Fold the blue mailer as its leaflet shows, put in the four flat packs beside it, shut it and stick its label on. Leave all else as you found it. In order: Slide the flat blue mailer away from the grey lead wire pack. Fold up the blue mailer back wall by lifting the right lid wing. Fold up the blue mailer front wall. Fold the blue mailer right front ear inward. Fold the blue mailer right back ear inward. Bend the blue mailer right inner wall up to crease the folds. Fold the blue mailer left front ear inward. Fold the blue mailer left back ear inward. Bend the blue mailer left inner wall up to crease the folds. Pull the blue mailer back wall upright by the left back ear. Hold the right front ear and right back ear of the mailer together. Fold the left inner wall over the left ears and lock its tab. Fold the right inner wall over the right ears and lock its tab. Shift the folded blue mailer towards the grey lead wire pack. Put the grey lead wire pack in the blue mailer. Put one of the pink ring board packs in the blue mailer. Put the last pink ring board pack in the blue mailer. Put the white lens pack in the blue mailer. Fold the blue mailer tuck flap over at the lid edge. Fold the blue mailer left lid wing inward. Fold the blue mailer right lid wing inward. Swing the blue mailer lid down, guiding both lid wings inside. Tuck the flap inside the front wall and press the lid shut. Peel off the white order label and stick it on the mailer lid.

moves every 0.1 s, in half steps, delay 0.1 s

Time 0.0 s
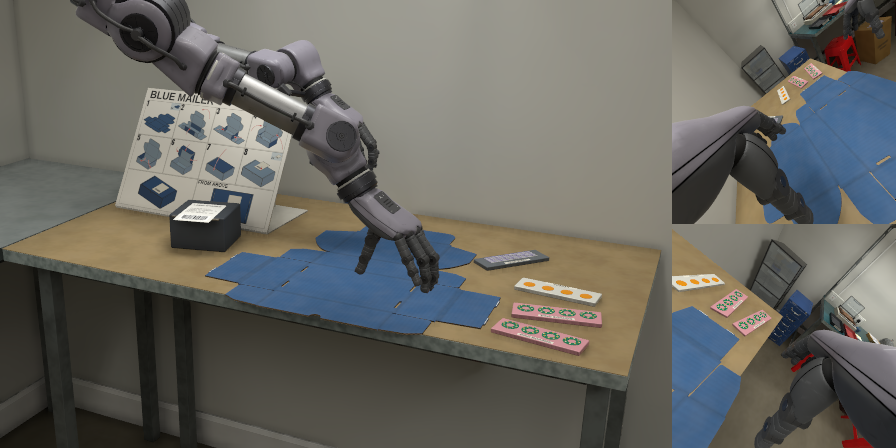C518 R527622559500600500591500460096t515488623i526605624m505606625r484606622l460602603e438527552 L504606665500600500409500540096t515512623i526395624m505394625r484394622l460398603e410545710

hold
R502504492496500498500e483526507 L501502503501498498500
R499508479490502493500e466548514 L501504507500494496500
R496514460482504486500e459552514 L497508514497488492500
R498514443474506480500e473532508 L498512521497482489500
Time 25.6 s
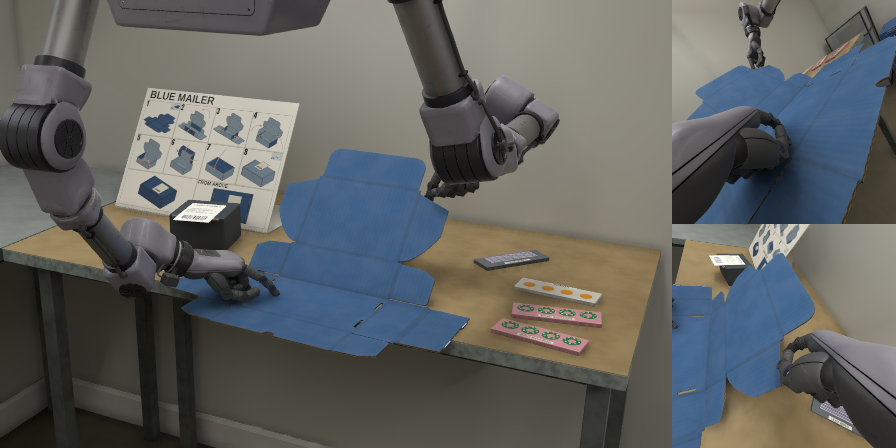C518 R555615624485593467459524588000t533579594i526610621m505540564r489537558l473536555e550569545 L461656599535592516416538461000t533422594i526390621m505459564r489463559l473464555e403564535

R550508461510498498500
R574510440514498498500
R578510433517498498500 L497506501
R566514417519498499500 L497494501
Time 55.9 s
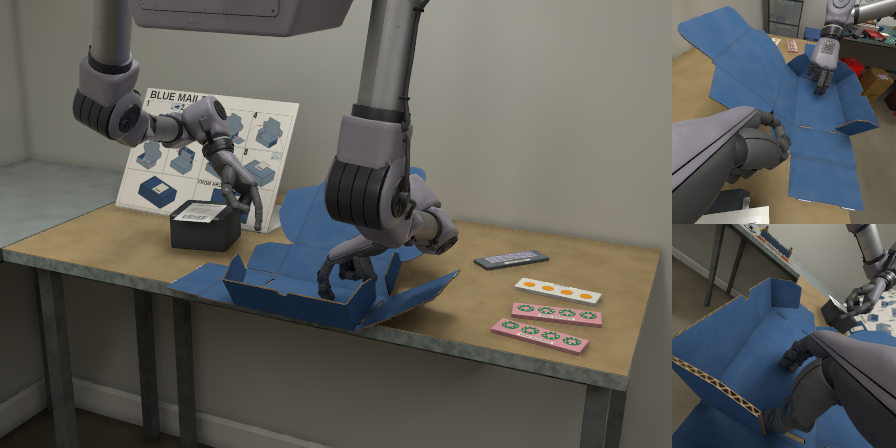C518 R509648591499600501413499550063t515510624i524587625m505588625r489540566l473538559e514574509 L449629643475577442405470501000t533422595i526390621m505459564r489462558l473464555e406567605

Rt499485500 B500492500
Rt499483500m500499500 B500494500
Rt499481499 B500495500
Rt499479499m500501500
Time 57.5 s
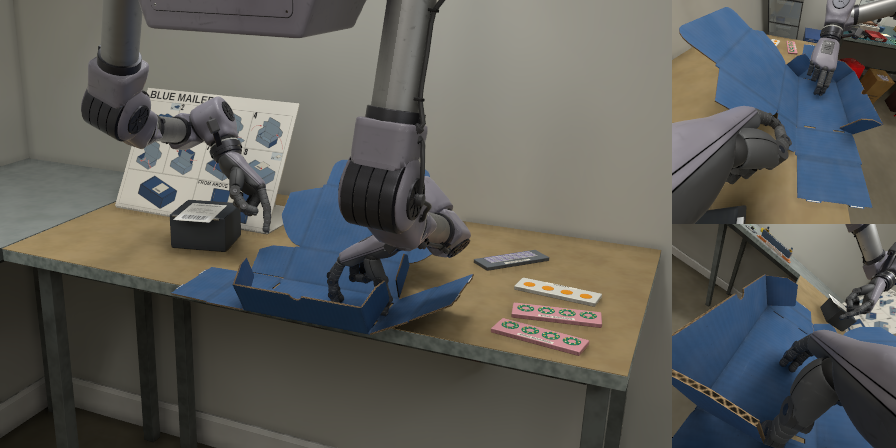C518 R513648588499600501413499550076t515498622i524587625m505589625r489540566l473538559e518574507 L453629641475577442405470501000t533422595i526390621m505459564r489462558l473464555e410567604

Rt500508501m500498501
Rt500507501
Rm500498500
Rt500502501m500498500
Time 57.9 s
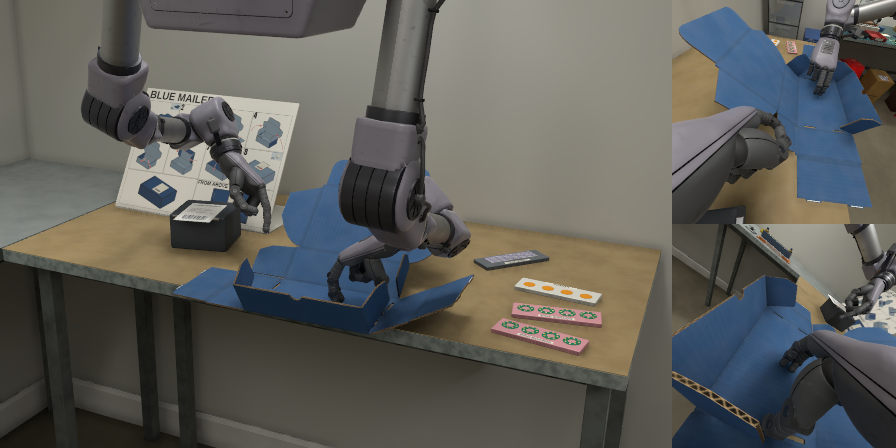C518 R513648589499600501413498550068t515505623i524587625m505588626r489540566l473538559e518574507 L453629641475577442405470501000t533422595i526390621m505459564r489462558l473464555e410567604

hold
hold
R500498500 L484500487510494498500
R499494497t500502500 L467498472520486497500
R497492496t500501500 L449500455527480496500
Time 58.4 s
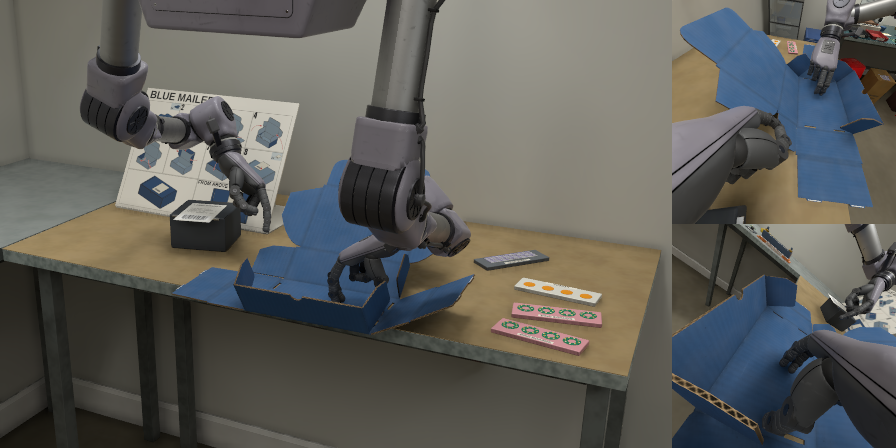C518 R514648589499600501413499550066t515506624i524587625m505587626r489540566l473538559e518574507 L453629641476579443404471499000t533422595i526390621m505459564r489462558l473464555e408567602

R498492499 L442500447534476495500
Rm500501500 L439500443538474493500
L439504448538474493500
R500500500 L438514459538472493500
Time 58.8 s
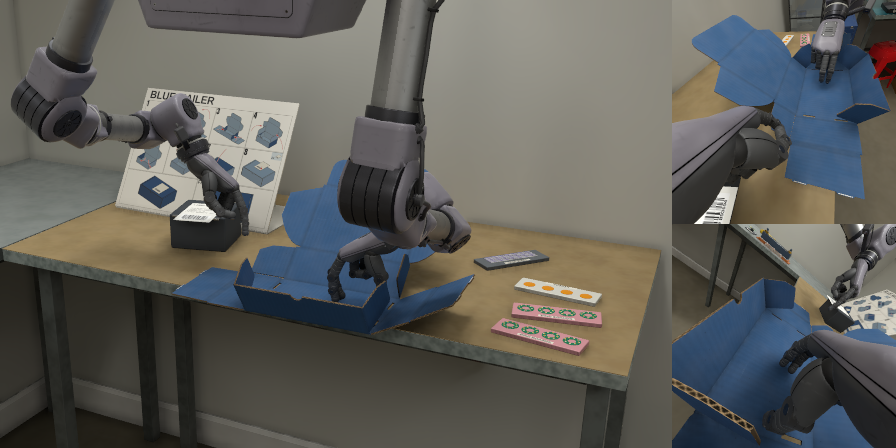C518 R513646588499600501413499550065t515507624i524587625m505586626r489540566l473538559e518574507 L442629632487590460405476478000t533422595i526390621m505459564r489462558l473464555e384562584

L440522473538474493500
L444532486538474493500
L447538497538474493500
L451544504530480495500
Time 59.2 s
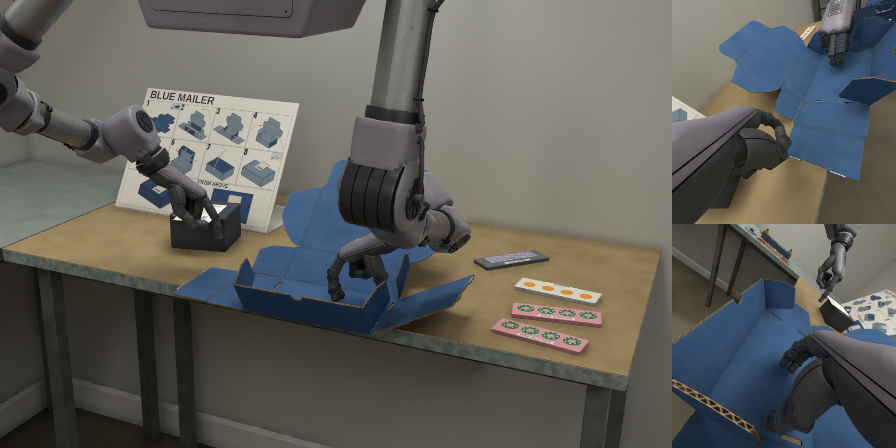C518 R513646588499600501413498550065t515507624i524587625m505587626r489540566l473538559e518574507 L430633626497599484411490456000t533422595i526390621m505459564r489462558l473464555e366548570

L455550508519488499500
L470558509509494500500
L487562504
L497552501
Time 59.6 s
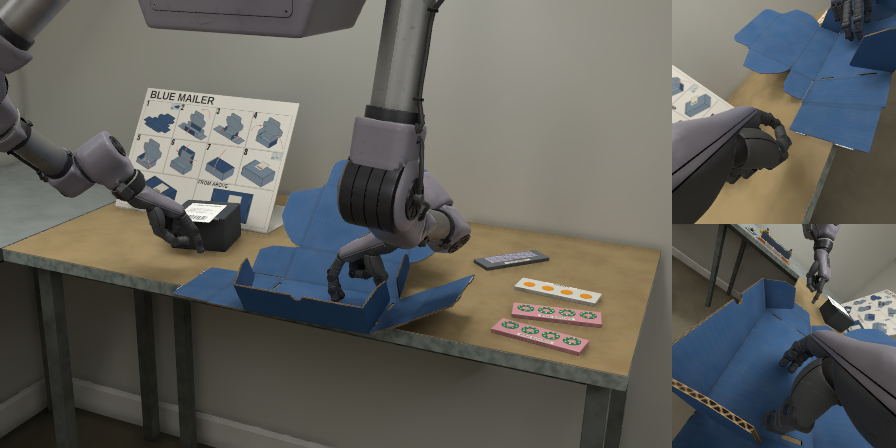C518 R513646588499600501413499550065t515507624i524587625m505587626r489540566l473538559e518574507 L422641628500600497416499446000t533422595i526390621m505459564r489462558l473464555e368549562

L503536499
L510516498
L519504494
L530502486
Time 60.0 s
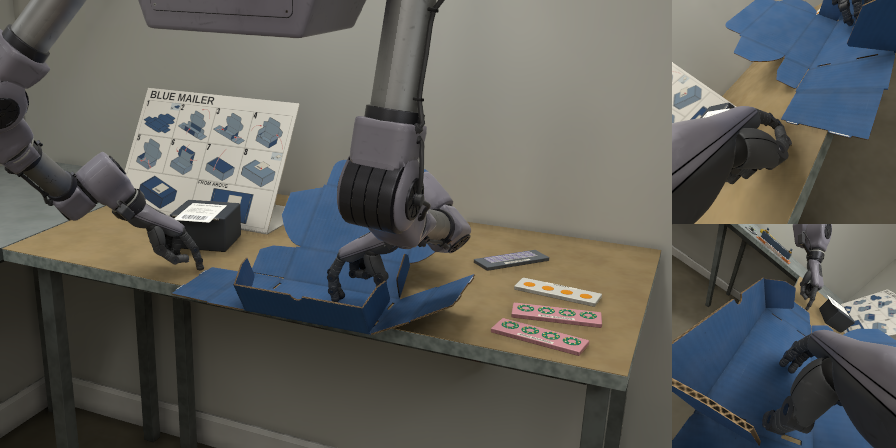C518 R513646588499600501413499550065t515507624i524587625m505587626r489540566l473538559e518574507 L422650628500600498416499446000t533422595i526390621m505459564r489462558l473464555e374555560

L538502484
L541504483
L541504483
L532504485i500498499
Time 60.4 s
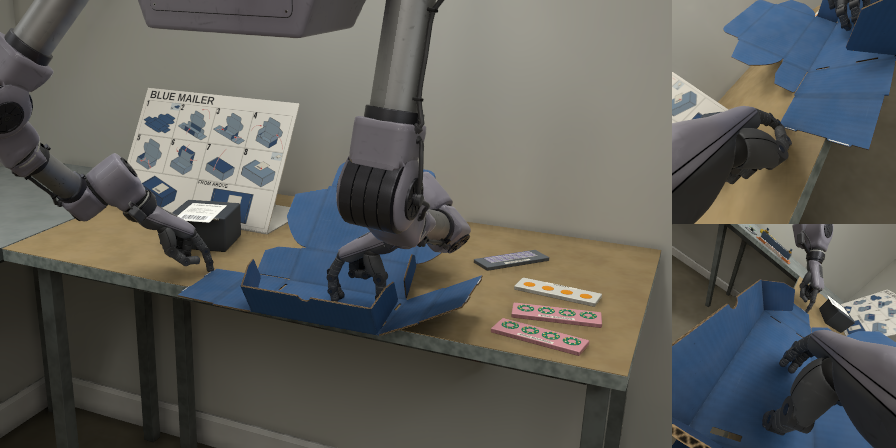C518 R513646589499600501413499550065t515507624i524587625m505587626r489540566l473538559e518574507 L428650626500600499416500446000t533422595i526391622m505459564r489462558l473464555e377557558

L522502489
L507496495
R501500498 L498484499
R505506494 L503470499
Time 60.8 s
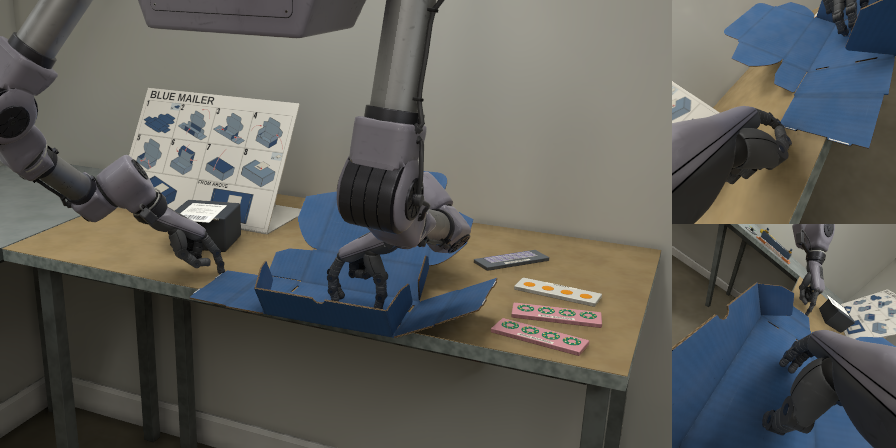C518 R513646589499600501413499550065t515507624i524587625m505587626r489540566l473538559e518574507 L433650624501600499416500446000t533422595i526390621m505459564r489462558l473464555e378558557

R510512489 L512458495
R516518486 L521452491i500501501
R515516488 L521454491
R509514491t500499500 L513470496
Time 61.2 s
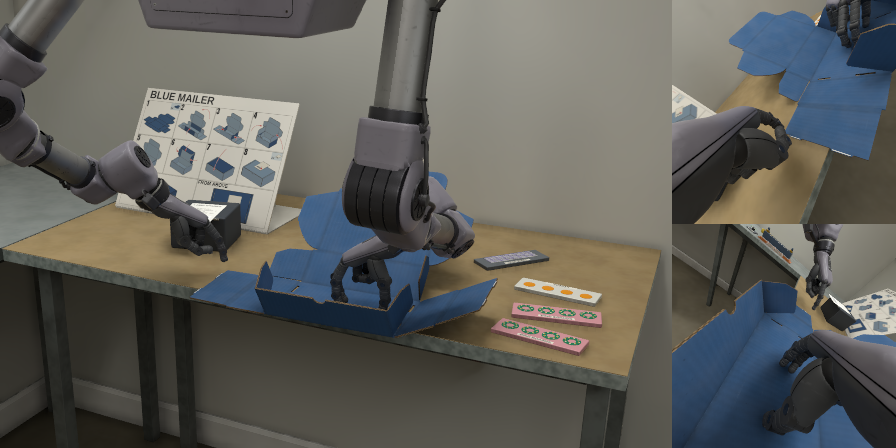C518 R515648587499600501413498550064t515508624i524587625m505587626r489540566l473538559e520574506 L435642622500600498416499446000t533422595i527389621m505459564r489462558l473464555e373553557

Rt499496500
hold
Rt499494501m500498500
Rt499493501m500497500
Rt499492500
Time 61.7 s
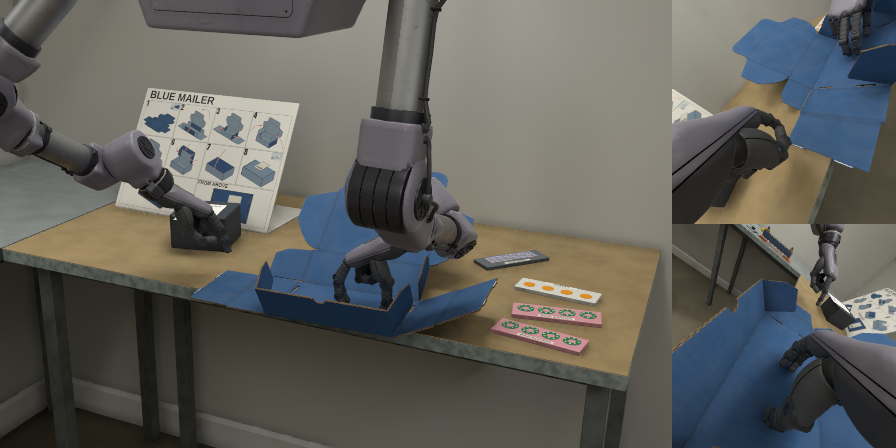C518 R516648587499600501414499550062t516511624i524587625m505589625r489540566l473538559e520574505 L436638622500600498416499446000t533422595i526390622m505459564r489462558l473464555e371552558

Rt499491500 L503500499
Rt499490500 L507500504
Rt498490500m500499500 L516498508498502499500
Rt498489500 L526496520490506502500
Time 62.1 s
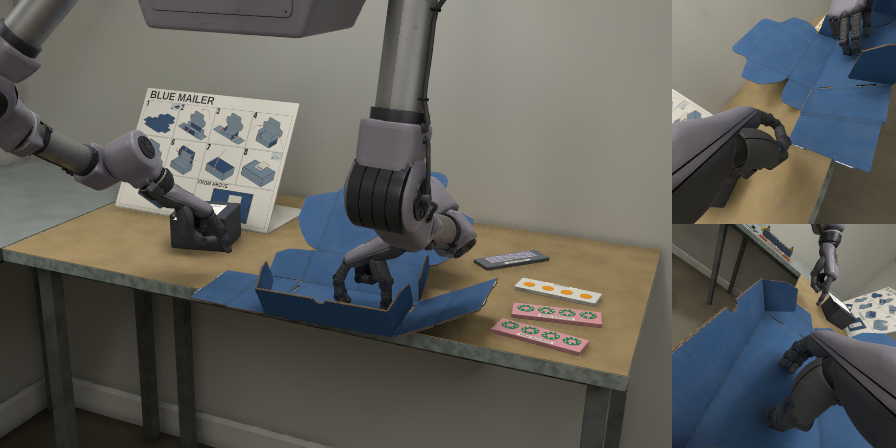C518 R516648587500600501414499550061t516511625i524587625m505586625r489540566l473538559e520574505 L437638623500600498416499446000t533422595i526390622m505459564r489462558l473464555e372552558

Rt498488499 L532494530480512503500
L535492541470516505500
R505514494t499487499 L537492542465520507500
Rt499487499m500501500 L538492545463520506500
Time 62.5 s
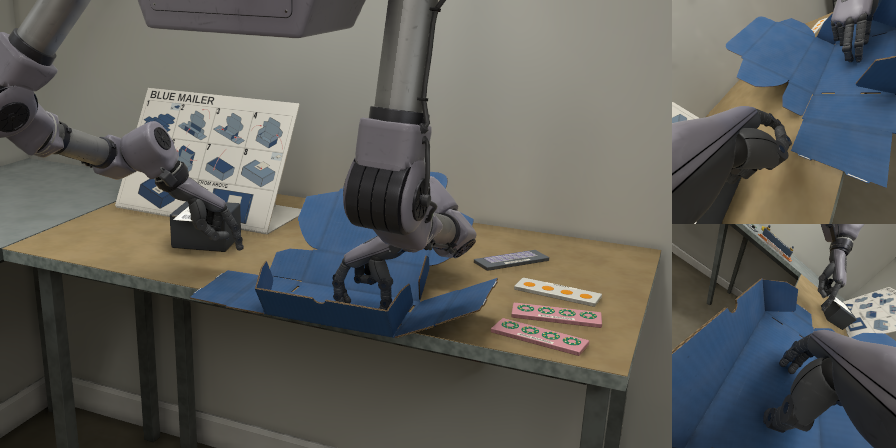C518 R515648587500600501414500550062t515510624i524587625m505586625r489540566l473538559e520574505 L442638628498599486412491453000t533422595i526390622m505459564r489462558l473464555e377558567

Rt499486499 L536496544463520506500
Rm500501500 L533504544461522505500
Rt499490499 L530514543463522506500
Rt499494499 L525526538462522507500
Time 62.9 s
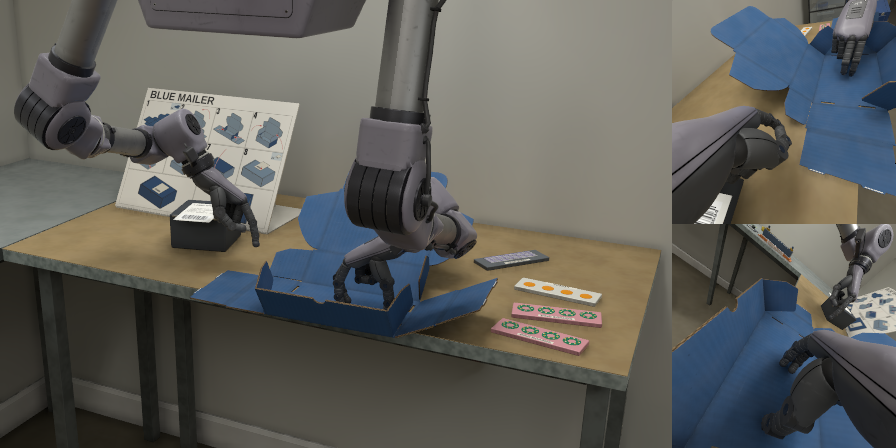C518 R516648587500600501414499550070t515502624i524587625m505586625r489540566l473538559e520574505 L449637636490592462407478470000t533422595i526390622m505459564r489462558l473464555e393566584

Rt499496500i500499500 L522534532464520508500
Rt500499500m500501501 L524532519468516506500
Rt500501500 L532524508478512504500
Rt500502500i500498500 L537514494487508502500
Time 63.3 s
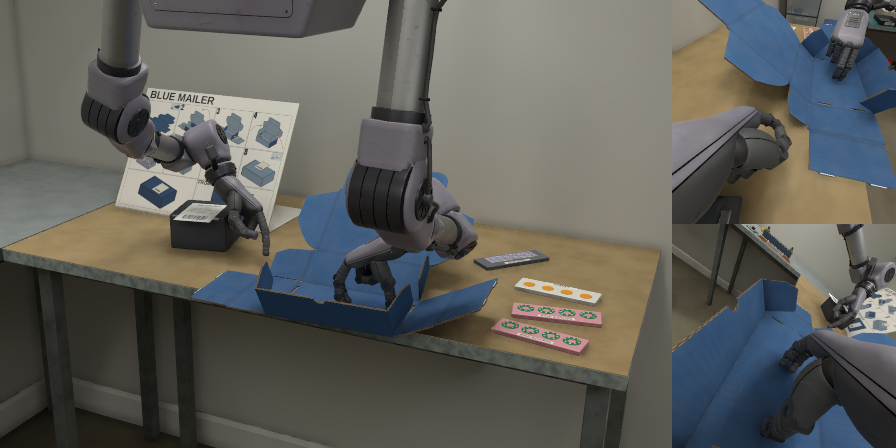C518 R516648586499600501414499550073t514500624i524588625m505587625r489540566l473538559e520574505 L453642642480579442405469491000t533422595i526390622m505459564r489462558l473464555e412567604

Rt500503500 L537506485
Rt500504501 L532502485
Rt500505501 L524498483503500499500
Rt501506501m500499501 L504490471513500496500
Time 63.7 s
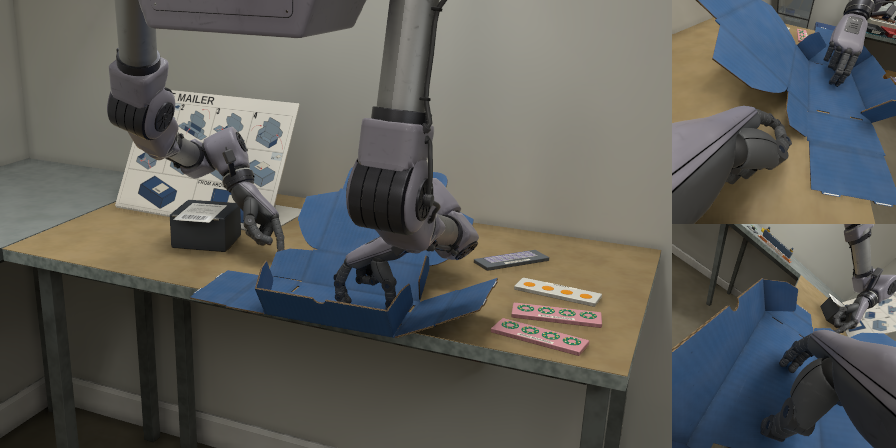C518 R516648586499600501414499550072t514501624i524587625m505588625r489540566l473538559e520574505 L461644640477575439406467496000t533422595i526390622m505459564r489462558l473464555e420567607

Rt501507500 L487484448525500491500
Rm500498501 L476484433532500487500
Rt501508500i500501500 L474486428534500486500
Rt501509501 L483488428535500485500
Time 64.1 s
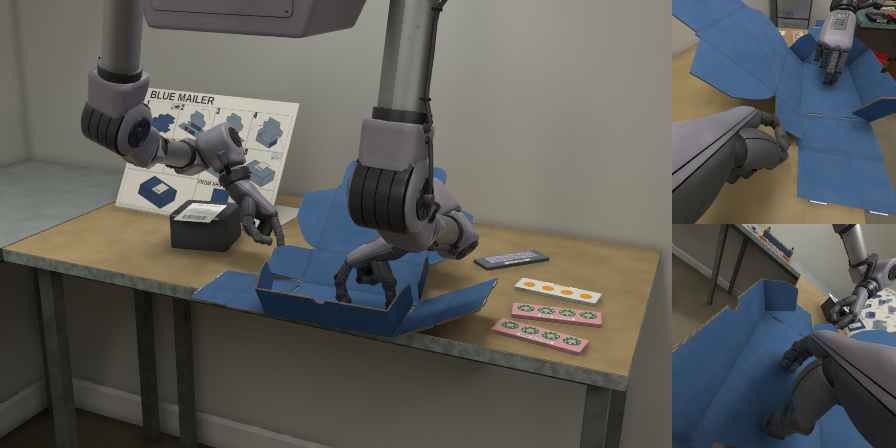C518 R516648586499600501413499550071t515502624i524586625m505588625r489540566l473538559e521574505 L460641632481585451404473492000t533422595i526390622m505459564r489462558l473464555e410571591

Rt501510501m500497501 L491492430535500485500i500500499
Rt501511501 L506490437537500485500
Rt501512501m500496501 L517488446537500485500
Rt501513500 L531490458534500486500
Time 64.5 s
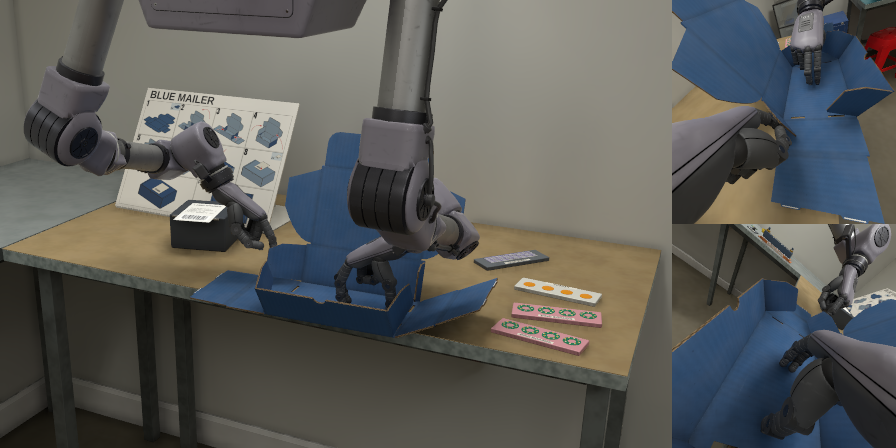C518 R516648586499600501413499550071t515502624i524587625m505589625r489540566l473538559e521574505 L459639620490596475402486486000t533422595i526390621m505459564r489462558l473464555e396569569

Rt501513500 L541494465534500486500i500501500
Rt501513500m500495501 L551496477523500491500i500501501
Rt501512500 L556498488
Rm500495500 L559504504
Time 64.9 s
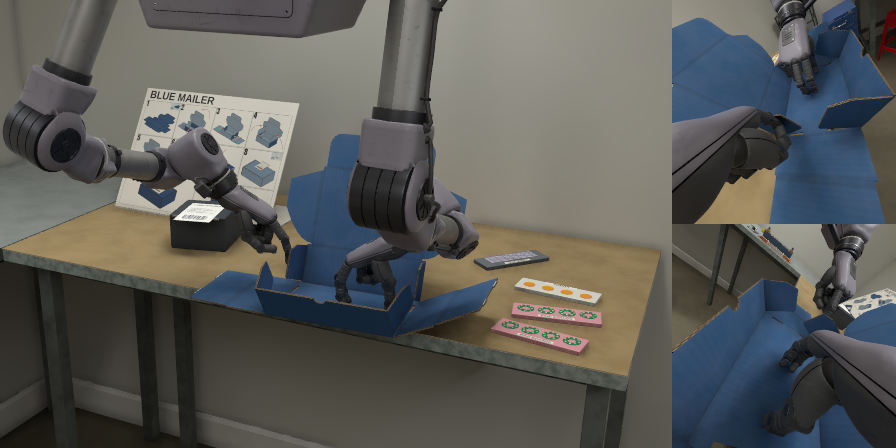C518 R516648586499600501413499550067t515506624i524587625m505588626r489540566l473538559e521574505 L467638613499600496401498484000t533422595i526392621m505459564r489462558l473464555e397568554

Rm500495500 L558514510i500497499
Rm500495500 L549522514
L539524516i500496499
Rt501507500 L524518510i500496499
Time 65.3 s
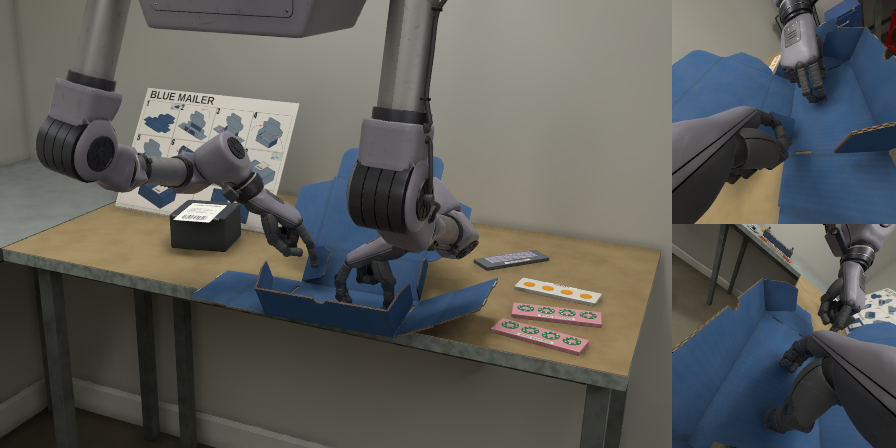C518 R516648586499600501413499550063t515509624i524587625m505587626r489540566l473538559e520574505 L479640615499600497401498484000t533422595i526391622m505459564r489462558l473464555e409572554

Rm500495500
hold
Rt501506501 Li500498499
Li500500499
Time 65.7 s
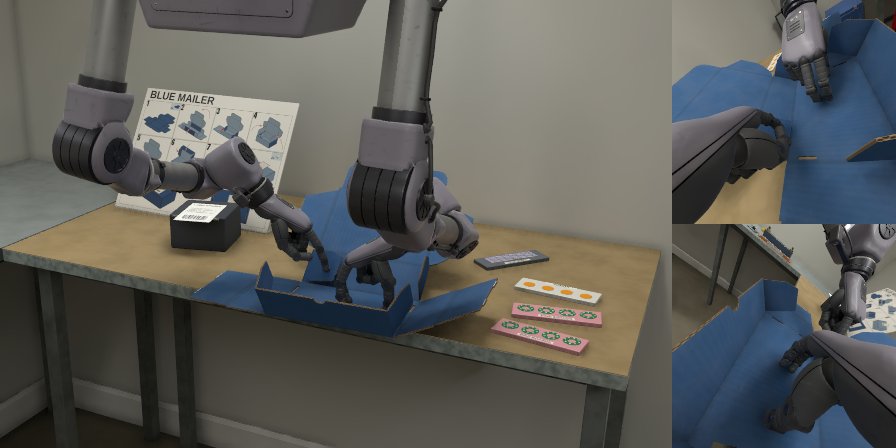C518 R516648586500600501413499550063t515509624i524587625m505587625r489540566l473538559e520574505 L482643616499600497401498484000t533422595i527388621m505459564r489462558l473464555e413573555

Rt501505501
hold
Rt501504500m500498500 Li500500501
Rt501503500m500499500
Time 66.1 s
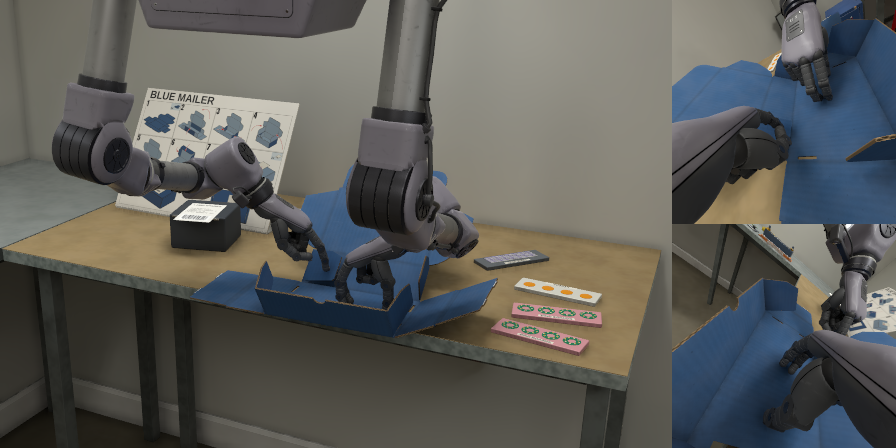C518 R516648586500600501413500550062t515509625i524587625m505585625r489540566l473538559e520574505 L482642616499600497401498484000t533422595i527388620m505459564r489462558l473464555e413573555

L498502499i500501501
Rt501502500m500500499 Li500501500
Rm500501500 Li500499500
Rt501501500 L498500499i500501500
Rm500502500
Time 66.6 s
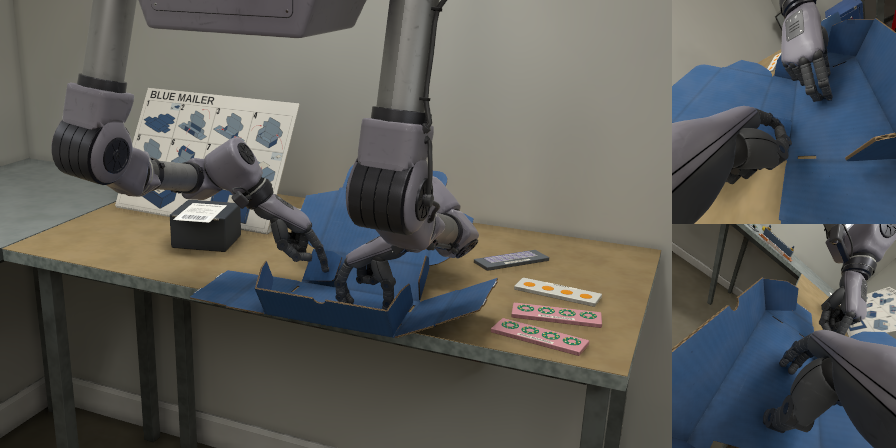C518 R517648586500600501413500550062t515509625i524587625m505584625r489540566l473538559e520574505 L482643616499600497401498484000t533422595i527389621m505459564r489462558l473464555e413573555

Rt501500500 Li500499499
Rm500503500 Li500501500
Rt501499500m500503501 L496498498
L491486486
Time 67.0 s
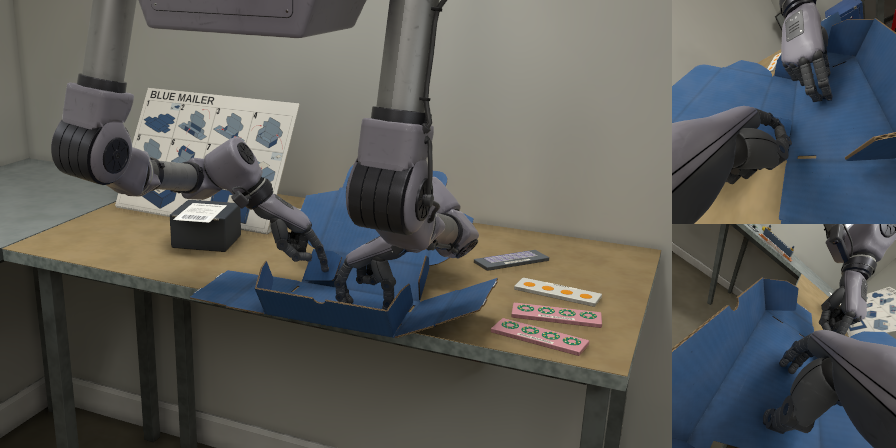C518 R516648586500600501413500550063t515509624i524587625m505586625r489540566l473538559e520574505 L482643616499600497401498484000t533422595i527389621m505459564r489462558l473464555e413573555

Rt501499500 L483468473
Rt500498501 L473448457
L464434447
Rt500498501 L452432441501498494500
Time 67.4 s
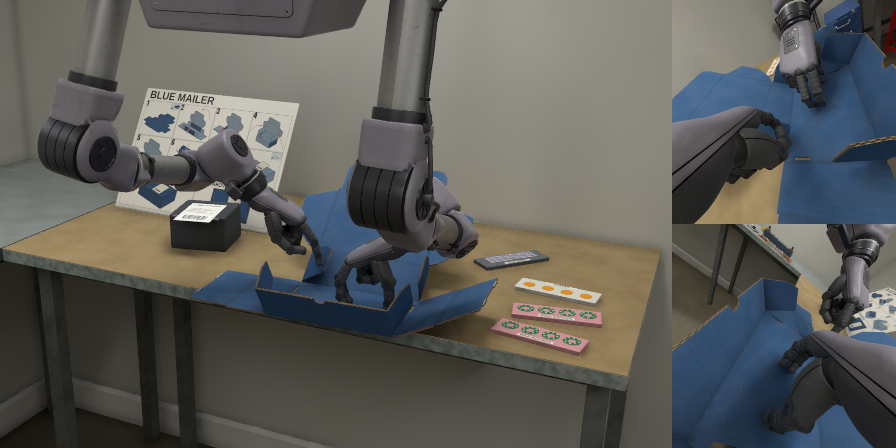C518 R516648586500600501413499550063t515509624i524587625m505586625r489540566l473538559e520574505 L479636611499600497401498484000t533422595i526390621m505459564r489462558l473464555e408571550

Rt500497500 L437442447504494488500
Rm500502501 L417468464505492482500
Rt500496500 L403492483507490479500
Rm500503501 L392510495507488479500
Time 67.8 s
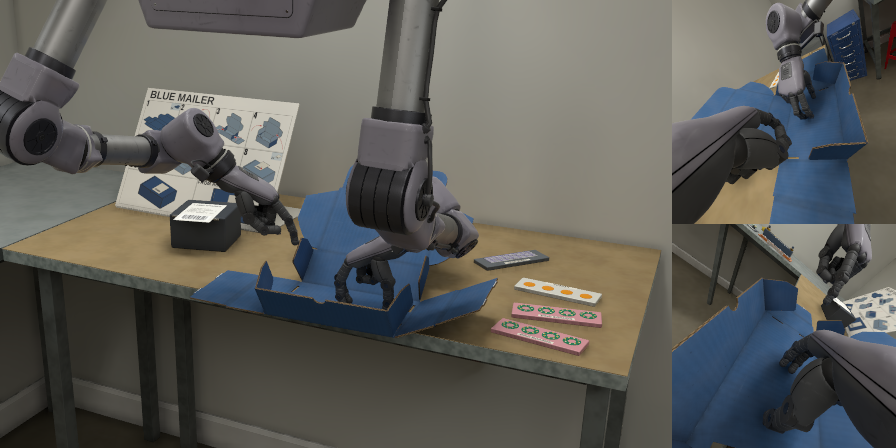C518 R516648586500600501414500550063t515509625i524587625m505586625r489540566l473538559e520574505 L467625601506600500402506481000t533422595i526390621m505459564r489462558l473464555e388560542

L392518495507486479500
Rt500496500 L398534483508486480500
L403552465508486480500
L417566447510486481500
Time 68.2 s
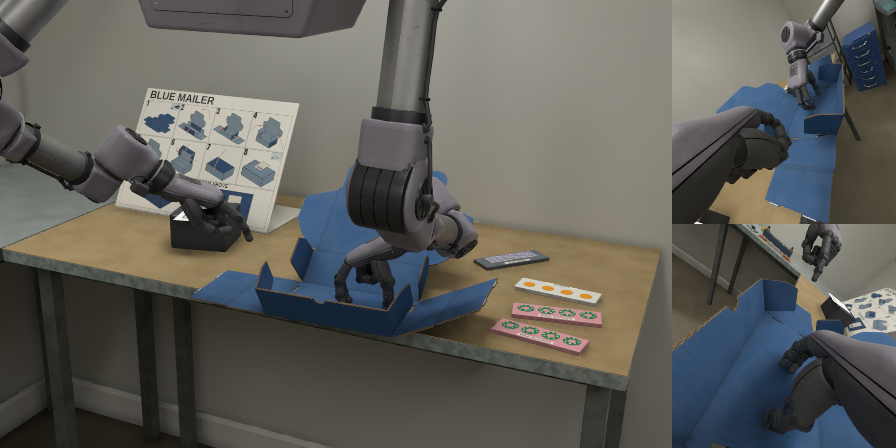C518 R516648587500600501414499550064t515508625i524587625m505586625r489540566l473538559e520574505 L447627600522598505406522474000t533422595i526390621m505459564r489462558l473464555e372546540

Rm500504500 L428574440510486481500
L435580434510486481500
Rm500504500 L442586443508486480500
Rt500495500 L463596467507488481500
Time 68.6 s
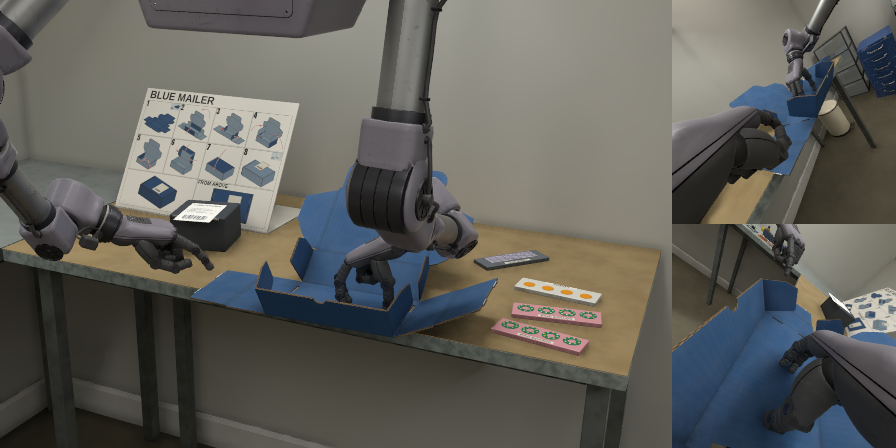C518 R516648587500600501414499550064t515508624i524587625m505587625r489540566l473538559e520574505 L433639590534593512412536468000t533422595i526390621m505459564r489462558l473464555e379546529

L486606493507488481500
L504598509506490485500
L510578515504492488500
Rm500502501 L512546524501496494500
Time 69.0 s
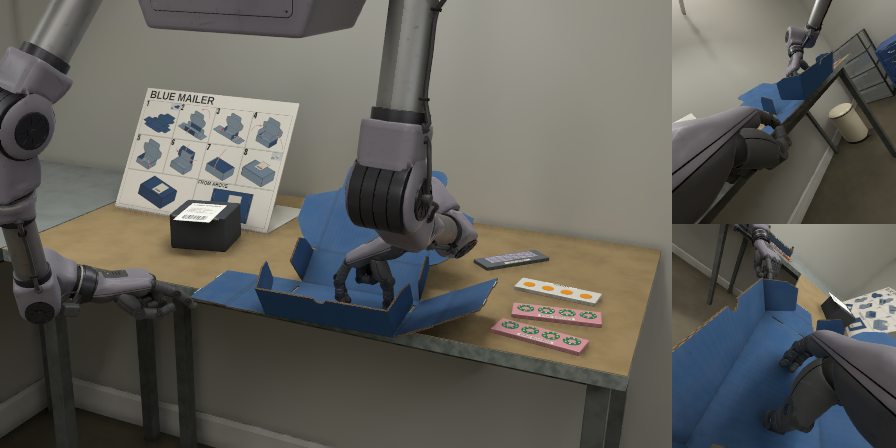C518 R516648586500600501414500550065t515508624i524587625m505588625r489540566l473538559e520574505 L428660586547586521423551463000t533422595i526390621m505459564r489462558l473464555e393561538

L516518533501498498500
Rt501494500m500501501 L516502538
L515496537
L508484527
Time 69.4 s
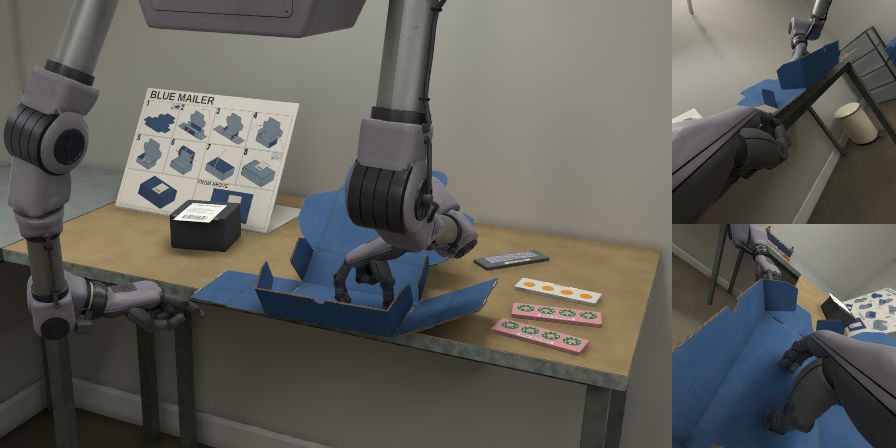C518 R516648587500600501414499550065t515507624i524587625m505588625r489540566l473538559e520574505 L431666592549584523425554462000t533422595i526390621m505459564r489462558l473464555e400567547

L502468510
L499452497i500499500
Rm500501500 L504442497
L510432503498510504500
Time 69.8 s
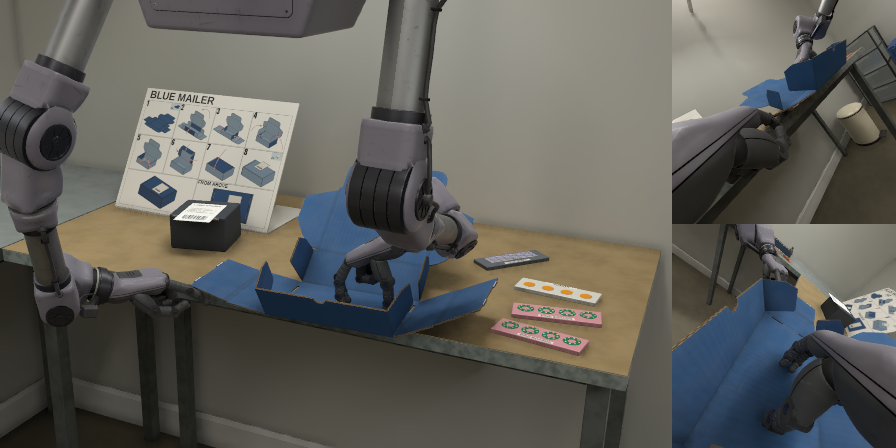C518 R516648587500600501414499550065t515507624i524587625m505588625r489540566l473538559e520574505 L432660595548584523424554462000t533422595i526391621m505459564r489462558l473464555e395564542

L515426510495522509500
Rm500500501 L526420516495532513500
L537420515495536513500i500498499
Rt500495499 L552426513495536513500
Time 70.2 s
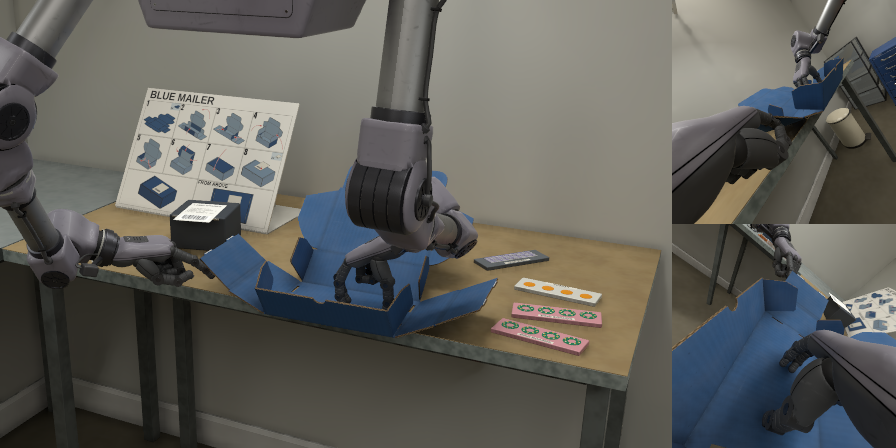C518 R516648587500600501414499550066t515507624i524587625m505588625r489540566l473538559e520574505 L435645597545588514417548472000t533422595i526391622m505459564r489462558l473464555e383554537

L562430510496538516500
Rm500500501 L570442505497536514500
Rt500496500 L572454501498532512500
Rm500500501 L547474500498520508500
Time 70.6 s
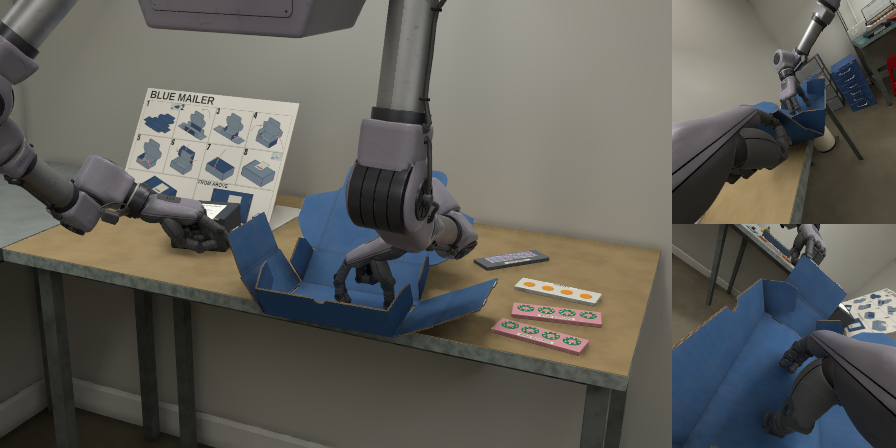C518 R516648587499600501414498550066t515506624i524587625m505587625r489540566l473538559e520574505 L446631598537593502407537494000t533422595i526391622m505459564r489462558l473464555e376551543

Rt500498500m500501500 L519492499
Rt500497500m500499500 L504500497i500497499
Rt500498500m500499500
Rt500498501m500499500
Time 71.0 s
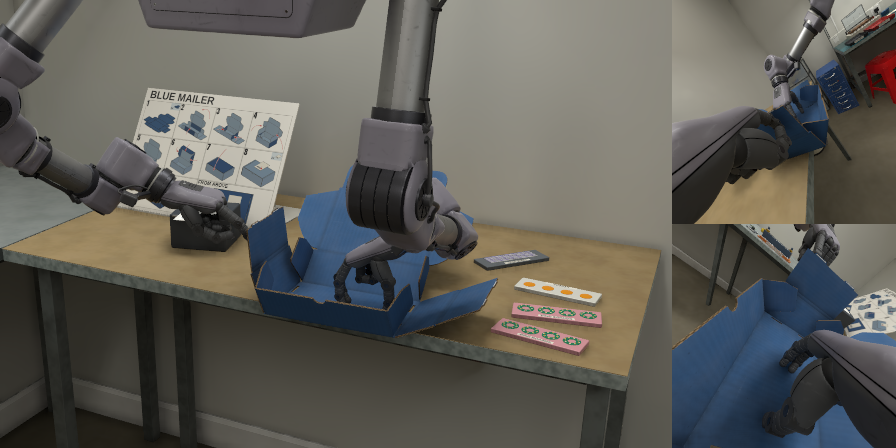C518 R516648587499600501414498550066t515506624i524587625m505587625r489540566l473538559e520574505 L452628599533594498406533502000t533422595i526390621m505459564r489462558l473464555e377553545

Rt500498501
Rt500499501 L501498498
L496482503500504504500
L489460508501508512500
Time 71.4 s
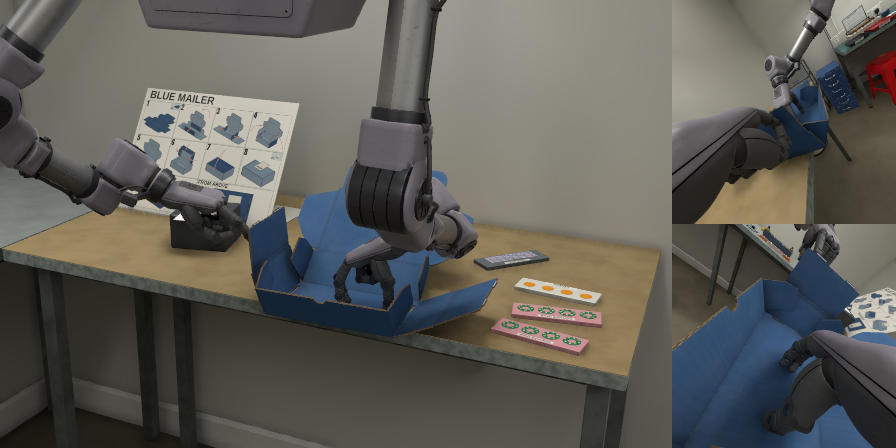C518 R516648587500600501414499550066t515507624i524587625m505588625r489540566l473538559e520574505 L452628598533594498406533502000t533422595i526390621m505459564r489462558l473464555e377553545

L486436513501514519500
L485424515501516523500i500499499
L486430513502514522500
L488440510501512519500
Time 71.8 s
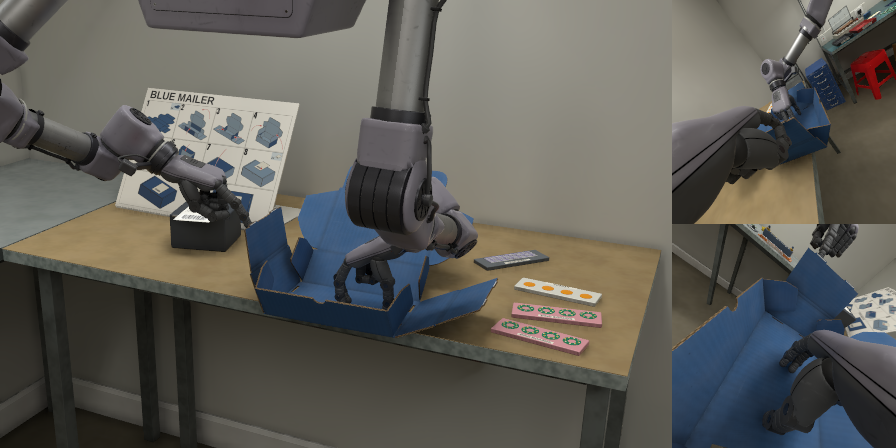C518 R516648587500600501414500550065t515507624i524587625m505587625r489540566l473538559e520574505 L449617601522598497403522510000t533422595i527389621m505459564r489462558l473464555e367546555

Rt500498500m500499501 L494466503499508511500i500501501
hold
Rm500499501 L501500498500500500500
hold
